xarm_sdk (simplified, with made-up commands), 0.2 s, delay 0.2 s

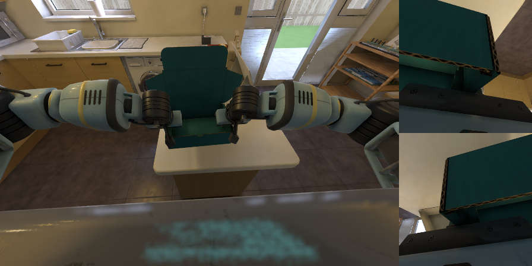R 483 -134 128, 49 3 -87, -6 100 1, 9. L 480 96 130, 51 3 -86, -5 100 0, 9. Base. Head -3 49. Camera 97 -4 525, 66 -4 -75, -6 -100 0
right.set_servo_cartesian([482.9, -134.3, 128.3, 179.6, 29.2, -176.9])
right.set_gripper_position(71)
left.set_servo_cartesian([479.6, 96.3, 130.2, 179.9, 30.5, -177.0])
left.set_gripper_position(71)
base.move(0.0, 0.0, 0.0)
head.move(-3.2, 48.9)

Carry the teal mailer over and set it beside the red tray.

right.set_servo_cartesian([483.1, -136.4, 127.9, 179.6, 29.0, -176.8])
right.set_gripper_position(60)
left.set_servo_cartesian([480.0, 98.1, 129.7, 180.0, 30.5, -176.9])
left.set_gripper_position(62)
base.move(1.5, -10.2, -1.9)
